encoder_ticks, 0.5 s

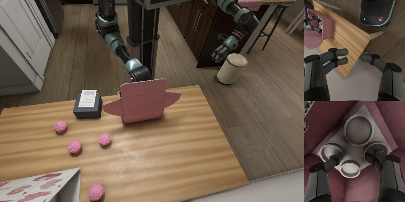R joints -29 1 114 1 -85 -32, 252 -240 814, 0 0 -100, 84 54 0, 53, tips 0 -35 146, 12 35 147, -12 35 146. L joints -25 46 125 73 -77 -69, 303 222 976, 1 -58 -82, -1 82 -58, 26, tips 0 22 129, 12 -21 130, -12 -21 130. Torso joints 851. Base. Camera 650 -478 1506, -46 37 -81, 55 83 6
1716,2057,3348,2055,1080,1680,53,0,-35,146,12,35,147,-12,35,146,1769,2569,3467,2880,1172,1263,26,0,22,129,12,-21,130,-12,-21,130,851,0,0,2048

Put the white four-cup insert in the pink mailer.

1720,2056,3321,2054,1104,1679,57,0,-38,146,12,38,147,-12,37,147,1769,2568,3467,2880,1171,1264,26,0,22,130,12,-21,130,-12,-21,130,850,0,0,2048
